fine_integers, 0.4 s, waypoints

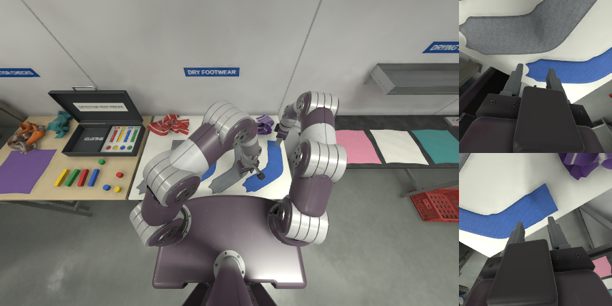R 520 -289 952, 0 0 -100, 91 -42 0, 50. L 317 -84 957, 0 1 -100, 39 -92 -1, 50. Base. Head 0 60. Camera 10 -2 1692, 50 0 -87, 0 -100 0
51992,-28885,95237,-26462,-16927,-39,5003,31664,-8364,95726,-30652,-6282,-23,5003,0,0,0,3,10477

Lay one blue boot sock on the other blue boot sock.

54492,-28884,93237,-24388,-19807,-53,4304,29665,-10365,92726,-30683,-6406,8,4303,78,-57,-8,0,10477
